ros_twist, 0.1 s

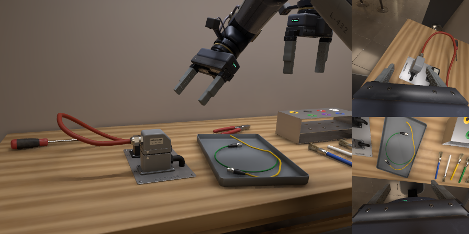R 446 -10 1122, 0 0 -100, 0 -100 0, 110. L 567 236 1056, 1 68 -73, 99 10 11, 86. Camera 19 602 1167, 83 -49 -25, -50 -86 2

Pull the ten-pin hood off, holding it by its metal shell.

right_twist: {linear: {x: 0.000, y: 0.000, z: 0.000}, angular: {x: 0.00, y: 0.00, z: 0.00}}
right_gripper: {position: 0.110}
left_twist: {linear: {x: 0.131, y: 0.003, z: -0.146}, angular: {x: 0.41, y: 0.32, z: -0.78}}
left_gripper: {position: 0.082}
